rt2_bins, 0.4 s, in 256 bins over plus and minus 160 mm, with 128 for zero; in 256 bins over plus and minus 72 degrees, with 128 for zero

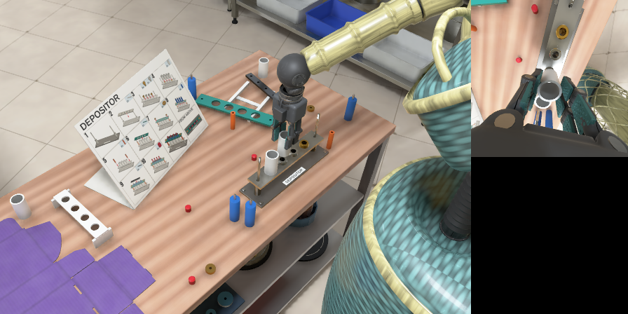R 570 -301 173, 0 0 -100, -100 4 0, 36. Base. Camera 20 527 1106, 46 -52 -72, -73 -68 2

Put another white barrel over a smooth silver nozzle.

0 128 129 117 128 127 128 196 128 128 128
